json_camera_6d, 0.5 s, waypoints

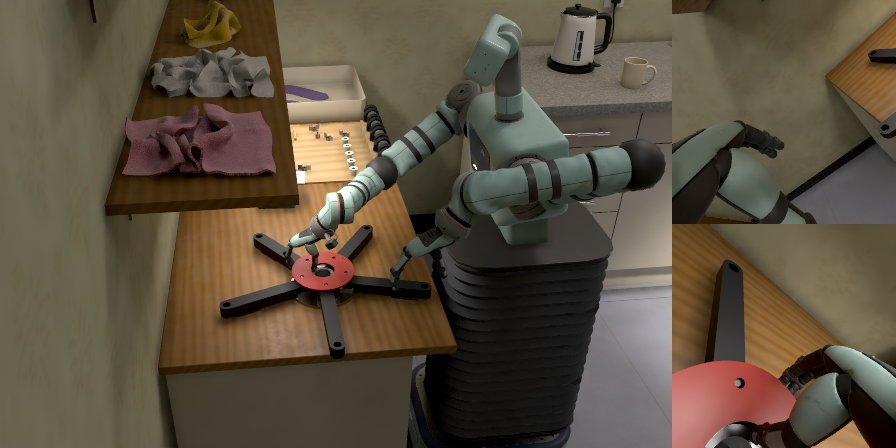R -85 105 1821, 2 84 55, -97 -12 22, 42, tips 14 11 105, 17 66 105, 4 65 105. L 155 102 1356, 0 84 54, 96 -15 23, 81, tips 13 10 103, 18 -89 104, 3 -90 105. Base. Camera 1123, 0 -84 -54
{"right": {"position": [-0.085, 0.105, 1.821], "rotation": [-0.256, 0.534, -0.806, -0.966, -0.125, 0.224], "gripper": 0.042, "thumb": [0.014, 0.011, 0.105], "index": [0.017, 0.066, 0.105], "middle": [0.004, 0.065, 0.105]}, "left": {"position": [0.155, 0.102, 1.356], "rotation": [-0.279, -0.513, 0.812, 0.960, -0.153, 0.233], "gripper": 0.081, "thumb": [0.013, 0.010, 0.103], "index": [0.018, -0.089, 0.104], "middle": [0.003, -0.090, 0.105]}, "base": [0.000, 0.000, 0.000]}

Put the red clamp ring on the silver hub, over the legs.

{"right": {"position": [-0.083, 0.096, 1.816], "rotation": [-0.256, 0.527, -0.811, -0.967, -0.142, 0.213], "gripper": 0.027, "thumb": [0.014, 0.040, 0.098], "index": [0.018, 0.047, 0.101], "middle": [0.003, 0.055, 0.102]}, "left": {"position": [0.156, 0.102, 1.356], "rotation": [-0.272, -0.521, 0.809, 0.962, -0.146, 0.230], "gripper": 0.081, "thumb": [0.013, 0.010, 0.103], "index": [0.018, -0.089, 0.104], "middle": [0.003, -0.089, 0.105]}, "base": [0.000, 0.001, 0.000]}
